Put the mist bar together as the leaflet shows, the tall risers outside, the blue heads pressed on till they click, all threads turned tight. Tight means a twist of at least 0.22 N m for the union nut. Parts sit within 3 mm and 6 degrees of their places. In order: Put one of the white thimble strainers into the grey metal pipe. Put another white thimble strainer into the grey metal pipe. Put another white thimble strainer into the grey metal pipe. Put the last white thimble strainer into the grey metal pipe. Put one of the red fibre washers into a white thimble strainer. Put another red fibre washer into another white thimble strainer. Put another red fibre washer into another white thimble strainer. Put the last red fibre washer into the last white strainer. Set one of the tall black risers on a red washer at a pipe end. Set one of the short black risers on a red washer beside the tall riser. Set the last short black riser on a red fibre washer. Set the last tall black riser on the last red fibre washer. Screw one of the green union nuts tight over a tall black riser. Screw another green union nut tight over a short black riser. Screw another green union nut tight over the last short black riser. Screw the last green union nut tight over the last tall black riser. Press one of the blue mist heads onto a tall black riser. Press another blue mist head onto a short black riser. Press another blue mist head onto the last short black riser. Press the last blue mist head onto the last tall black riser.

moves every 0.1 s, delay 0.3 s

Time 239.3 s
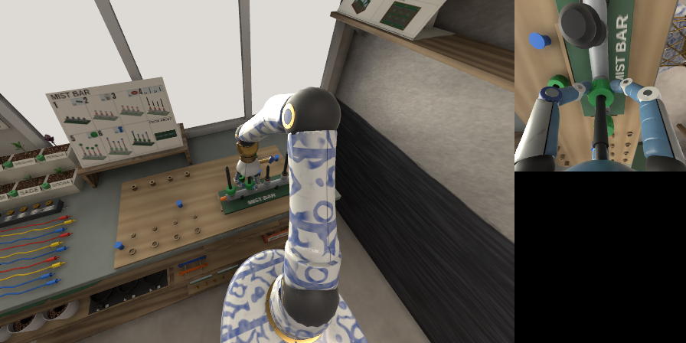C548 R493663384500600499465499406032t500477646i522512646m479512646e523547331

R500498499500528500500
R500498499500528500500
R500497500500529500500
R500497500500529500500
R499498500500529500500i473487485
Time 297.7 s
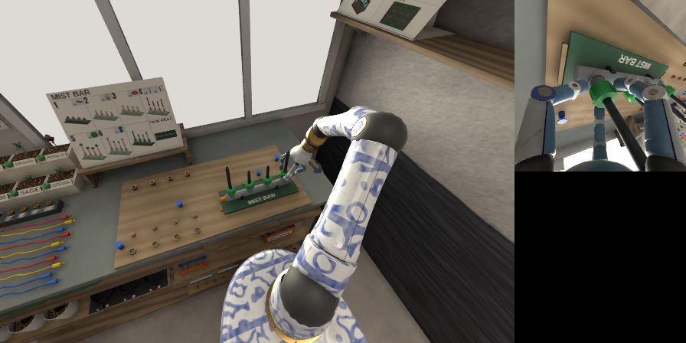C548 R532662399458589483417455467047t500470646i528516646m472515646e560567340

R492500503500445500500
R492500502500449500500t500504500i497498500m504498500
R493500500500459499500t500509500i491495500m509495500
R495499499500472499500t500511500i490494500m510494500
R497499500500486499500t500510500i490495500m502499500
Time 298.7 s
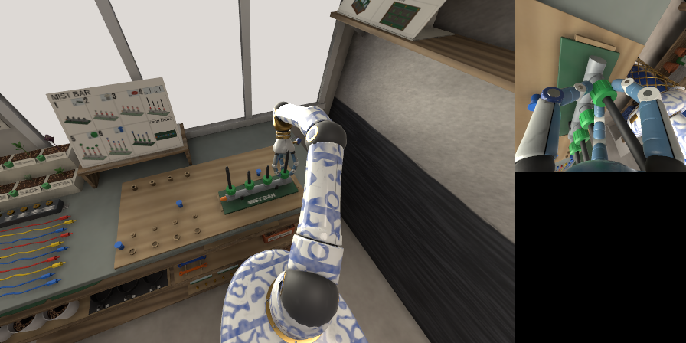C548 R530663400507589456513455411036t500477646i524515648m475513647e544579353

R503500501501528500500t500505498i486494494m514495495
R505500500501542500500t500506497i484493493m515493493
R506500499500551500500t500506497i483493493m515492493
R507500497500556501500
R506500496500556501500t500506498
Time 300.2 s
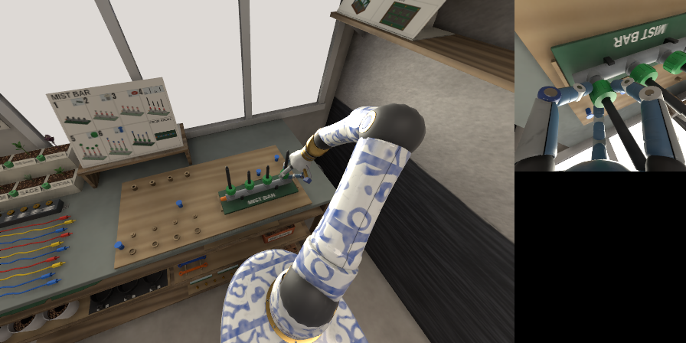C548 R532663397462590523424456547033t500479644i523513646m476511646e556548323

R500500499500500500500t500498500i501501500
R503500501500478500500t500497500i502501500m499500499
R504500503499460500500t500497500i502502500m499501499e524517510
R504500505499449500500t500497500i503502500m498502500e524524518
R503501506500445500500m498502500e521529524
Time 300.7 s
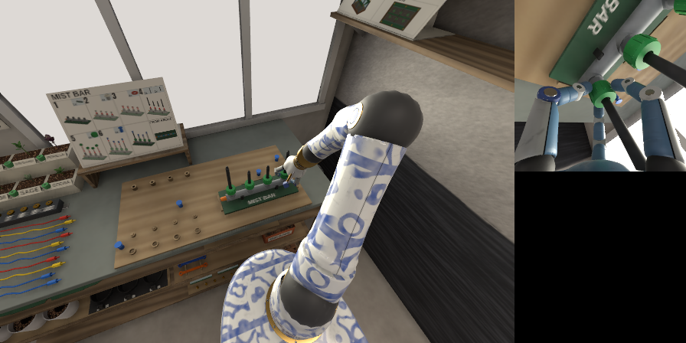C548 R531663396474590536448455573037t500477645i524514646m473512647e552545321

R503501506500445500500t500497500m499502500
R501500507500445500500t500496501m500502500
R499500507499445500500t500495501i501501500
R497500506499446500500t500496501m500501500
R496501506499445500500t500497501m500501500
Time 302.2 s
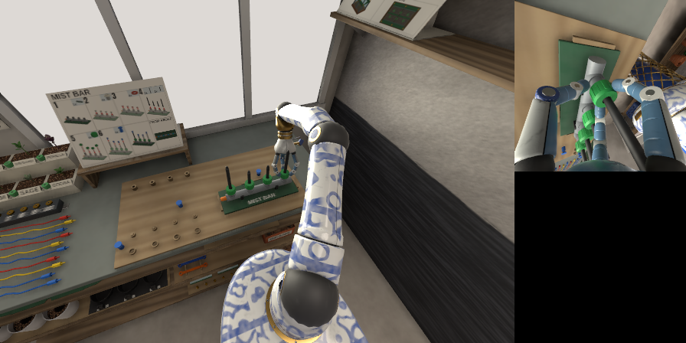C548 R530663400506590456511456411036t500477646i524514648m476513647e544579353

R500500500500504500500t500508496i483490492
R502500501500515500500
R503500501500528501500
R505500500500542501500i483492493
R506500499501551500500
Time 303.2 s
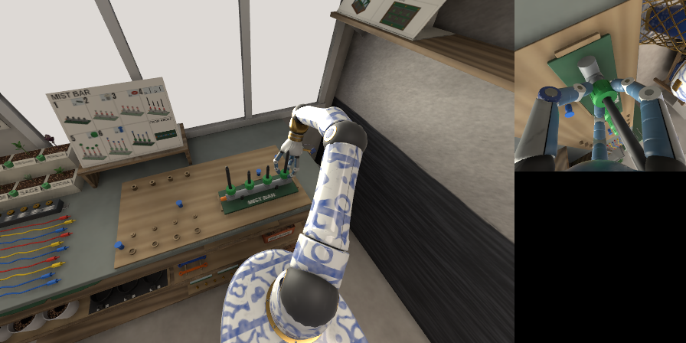C548 R531663400471590466441455433033t500479644i524513646m477512646e557572345

R501500492500557500500m515494494
R500500492500556500500
R498500493500556501500
R497500493500557501500
R496500493500552500500t500504498i490496496m510497496
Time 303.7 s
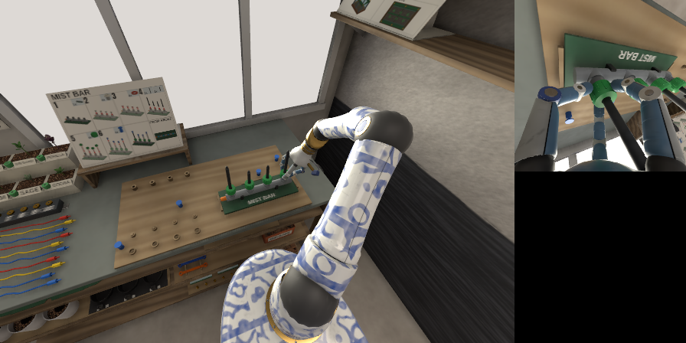C548 R532663398456590506411456513033t500479644i523513646m476511646e560554328

R497499495500542500500t500501500i498499500m502499500
R498499497500525501500t500499500i501500500m499500500
R500500499500501500500t500498500i502501500
R502500501499478500500t500498500i502501500m499500499
R504500503499459500500t500497500i502502500m499501499
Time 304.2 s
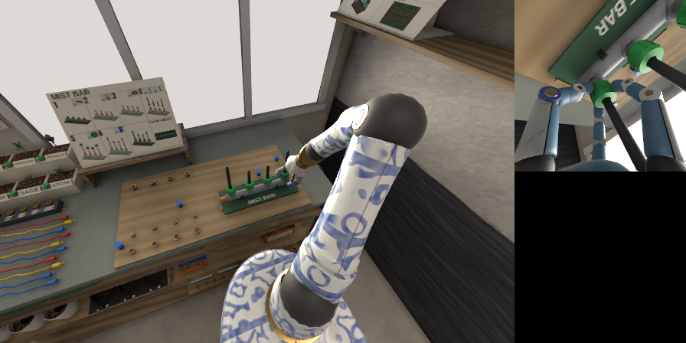C548 R531663396476590537452456576035t500479645i523514647m474512646e550543320

R504500505500449500500t500494501i503502500m498504500e527524517
R504501506500446501500t500493501i503502500m498505500e522529523
R502501507499445501500t500494502
R501501507499445500500t500496501m500501500
R499500507500445500500t500497501
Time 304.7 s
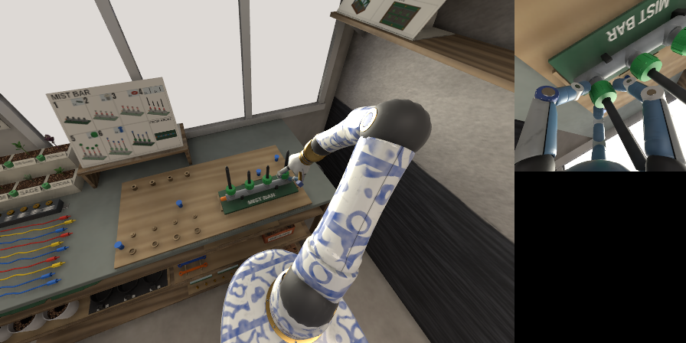C548 R532663397459590518418456537043t500473645i527516647m472514646e560553327

R497500506500446500500
R496500506500446500500
R494500505500445499500m500500501
R493500504500445499500
R492500503499445499500
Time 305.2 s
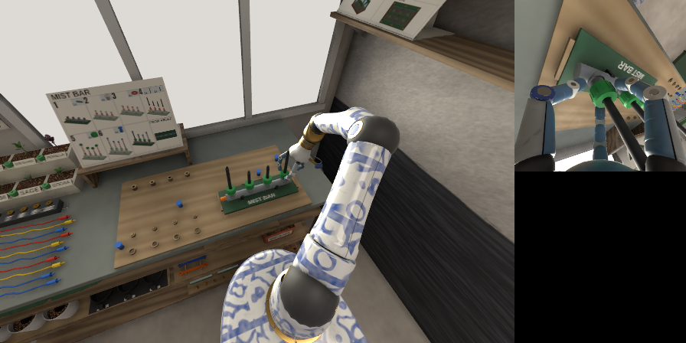C548 R532663399462589475425455451049t500467647i528516647m471516646e559571343

R492500502499449499500t500505500i496498500m504498500
R493500500500459500500t500510500i491495500m509495500
R495499499500472500500t500512500i490494500m511494500
R497499500500486499500t500503500i498498500m503499500
Rt500500498i495497497m506498497
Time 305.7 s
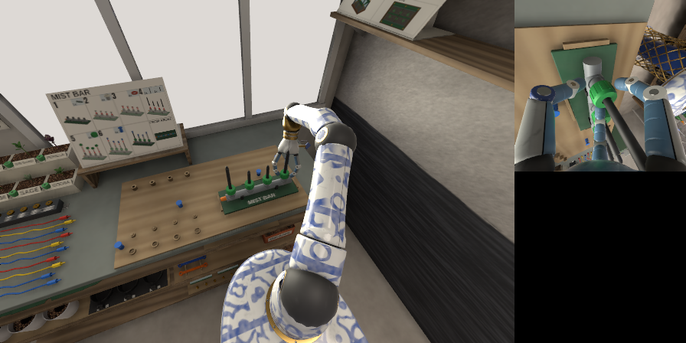C548 R531663400498589455497455411045t500470647i527516647m473515647e547580353

Rt500504496i488493493m512495493
R500500500t500508496i484491492m515492492
Rt500508497i484491492m516493493
R501499501500507500500
R502499501500518500500
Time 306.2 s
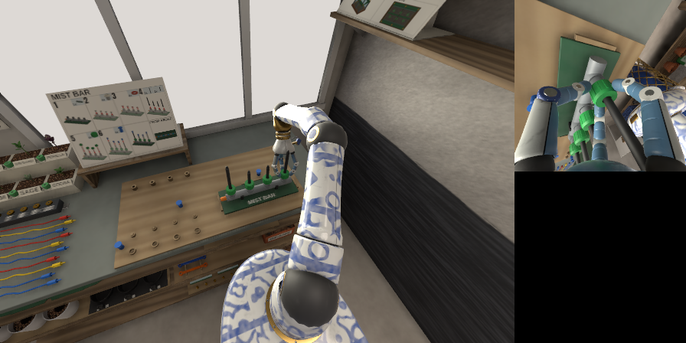C548 R530663400507589456513455412034t500479644i524513646m477511646e544580353

R504499500501532500500t500505498
R506500500501546500500
R507500498500554501500
R507500497500556501500i484493493
R506500496500556500500
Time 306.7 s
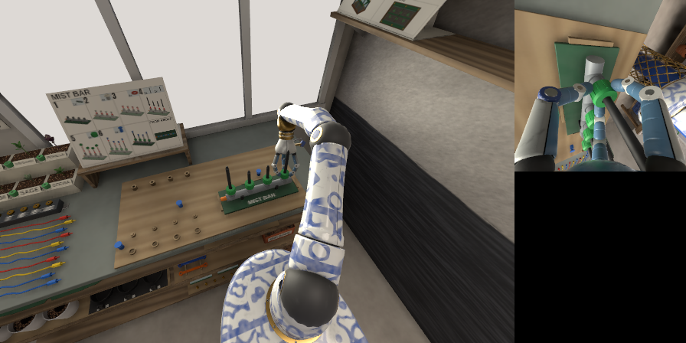C548 R530663400493590456484456412033t500479644i524513646m477512646e550578351

R505500494500557500500
R504500493500557501500
R502500492500557501500
R501500492500556501500
R499499492500557500500
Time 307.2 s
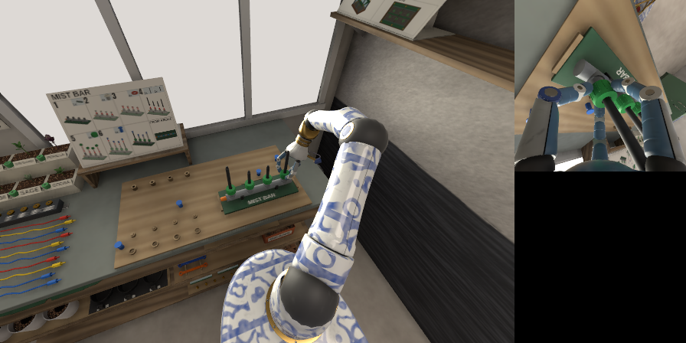C548 R532663399458590487414456474033t500479644i524513646m477512646e562564337

R498499492499557500500
R497500493500556501500i485494494m515494494
R497500494500549501500t500503499i493497498m508497498
R497499495500538501500t500499500i500500501m500501500
R498499497500517500500i501500500m499500500
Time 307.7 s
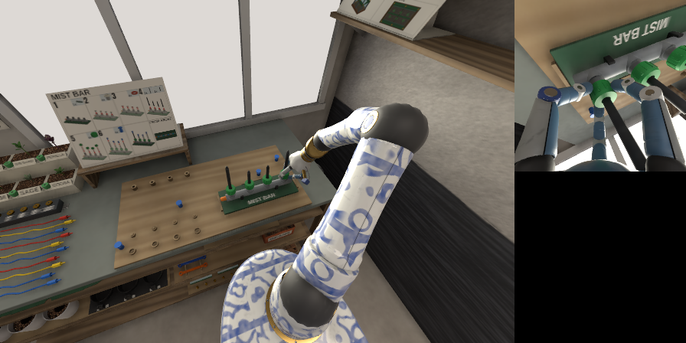C548 R532663397464590525427456551033t500479644i523513646m476511646e556547323

R501500499500493500500t500498500i501500499m499500499
R503500501499471500500t500498500i502501499m500500499
R504500504499456500500t500496500i503502500m499501499
R504500506499448500500i504502500m499502500
R503501506500445501500i502501500m499503500e520531525
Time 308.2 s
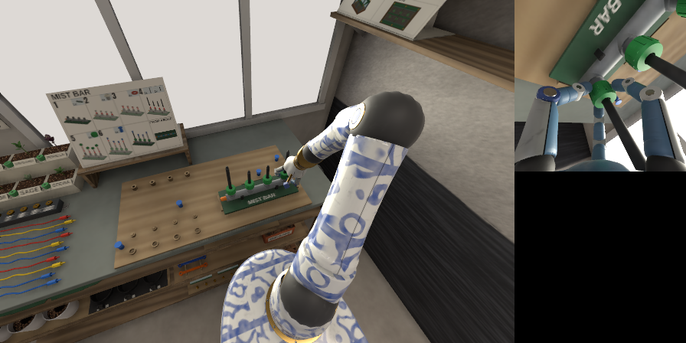C548 R531663396472590535445455571038t500477644i525514646m473512646e554546322

R502500506500445501500t500497501e512534529
R500500507500445500500t500496501
R499500507499446500500t500495502i500501501
R497500506499445500500m500501500
R495501506500445499500t500497501
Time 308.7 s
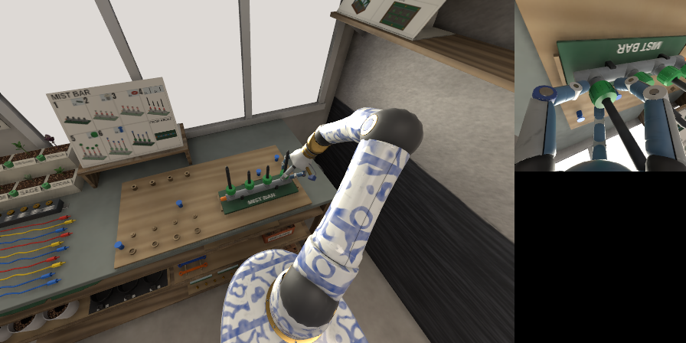C548 R532663398455589498411455496045t500472645i528516646m471515646e563561334

R493500505500445499500
R493500504500445499500
R492500502499445500500i499499500m500501500
R492500501499452500500t500506500i494496500m505498500
R493500501500463499500t500512500i490494500m510495500
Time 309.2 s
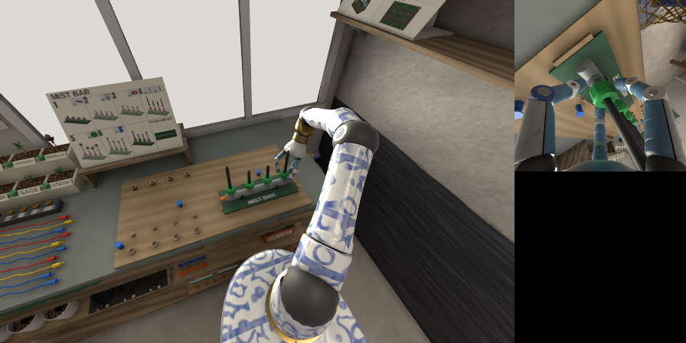C548 R532663400477590462455455423049t500468646i528517647m471516646e554578349

R496499500501477499500t500512500i489494500m510494500
R498499499500490500500t500502500i498499499m502499500
R499500500500497500500t500499499i493496496m504499498
Rt500504497i487492493m511496495
Rt500510495i481489491m517492492
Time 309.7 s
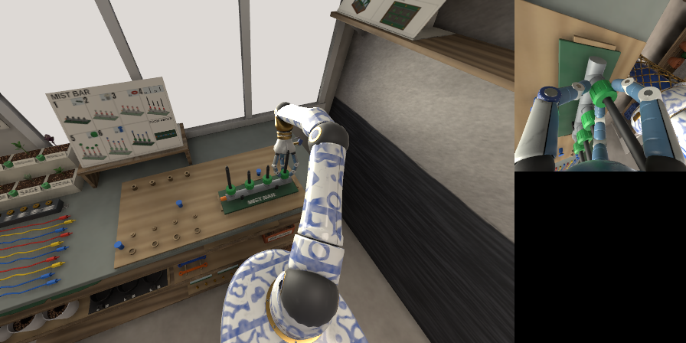C548 R530663400506590456512456411035t500478647i524514649m476512647e545580353

R500500501500502500500t500511495i479488489m518491491
R501500501500511500500t500514493i473485484m524488487
R502499501500522500500t500514493i472485483m525488486
R504499500500536500500m525487486
R506500499501548500500i471486484
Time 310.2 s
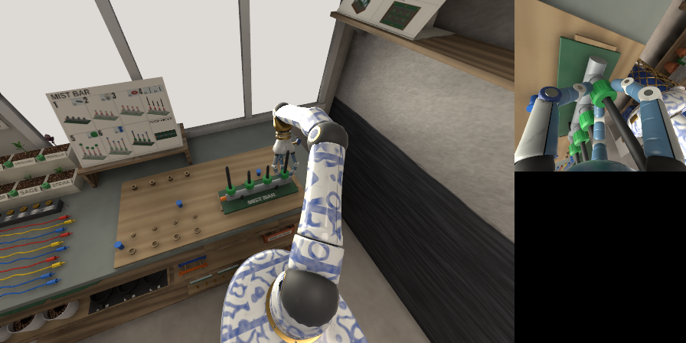C548 R530663400504589455508455411032t500480644i523513647m477512646e546580353

R507500498501555500500m525488487
R506499496500557500500
R505500495500557501500
R504500494500556501500
R503500493500556501500
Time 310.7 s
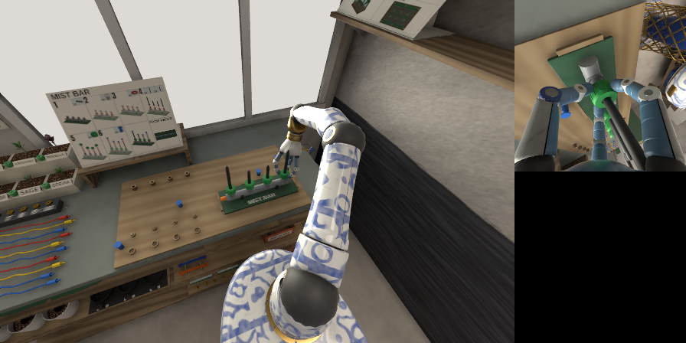C548 R531663399471590467440456433032t500480644i523512647m477511645e557574346

R502500493499556501500
R500500492499557501500
R499500492500557500500
R497499492500556500500t500513494m526490486
R496499493500555501500t500511495i477489488m522491490
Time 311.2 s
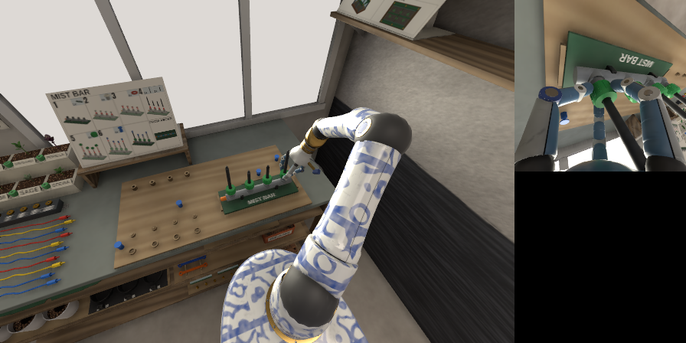C548 R532663398456589507412455515032t500480644i523513646m477511645e562556329

R496499494500546501500t500504499i491495497m509497497
R497499495500534501500t500499500i501500500m500501500
R499499498499510500500t500499500i501500500m500501500
R502500500499486500500t500498500i502500500m500500499
R504501502499465500500t500498500i502501500m500500499
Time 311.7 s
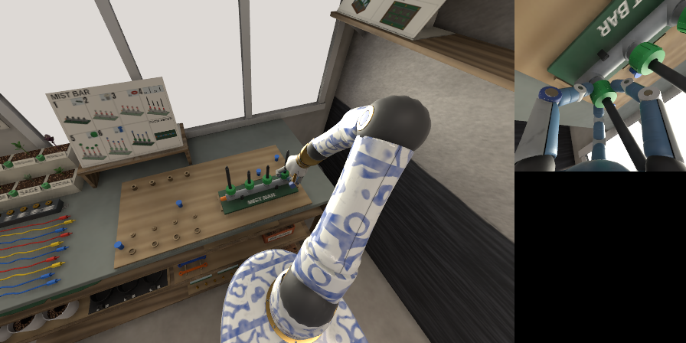C548 R531663396474589537449455574033t500479644i523513647m475511646e551544320

R504500504500452501500t500494500i505503499m498503499
R503500506500446501500t500493501m498505500
R503500507500444500500t500493502i503502500m498505501
R501501507500444500500t500495502m499503501
R499501507499445500500m500501500
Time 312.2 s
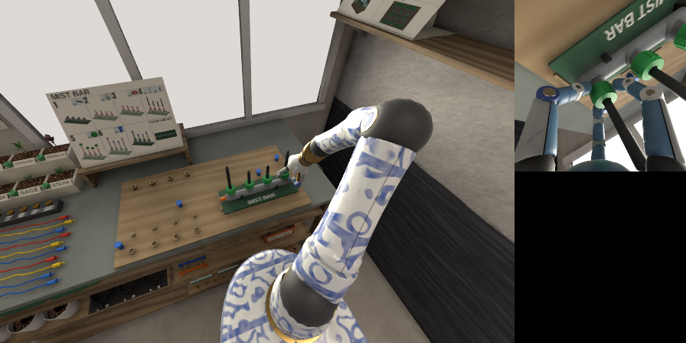C548 R532663397460589521421455542042t500474644i527515647m472513646e561552326

R498500507499445500500t500498500m501500500
R496500506500445500500
R494500505500444500500t500499500
R493500504500444499500
R492500503500444499500
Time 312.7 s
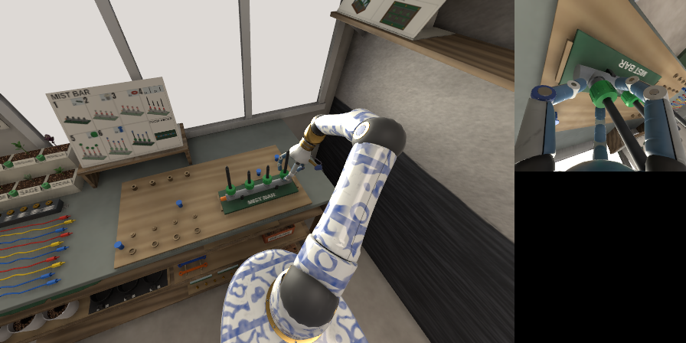C548 R532663399461589477423455455050t500468646i529517647m471517646e562571342

R492500502500446499500t500502500i498499500m501499500
R493500501500455499500t500507500i493496500m506496500
R494499500500466499500t500511500i489494500m510494500
R496499500500480499500t500511500i489494500m510494500
Rt500500499i497498498m502500499
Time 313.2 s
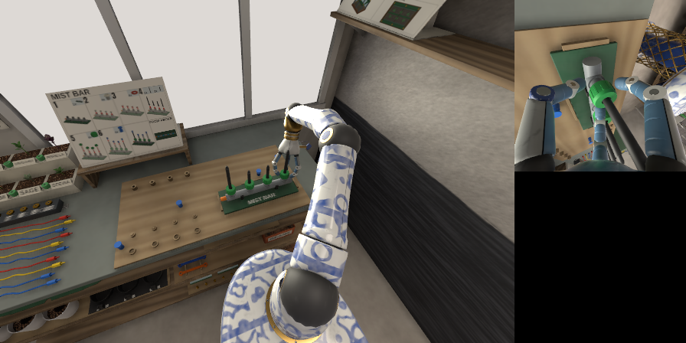C548 R531663400497590456495456411048t500468646i528516647m472516646e548581352

Rt500503497i489493494m510496495
Rt500510494i479488488m520490489
Rt500517492i472484484m527486485
hold
R500499501500503500500t500512494i473485484
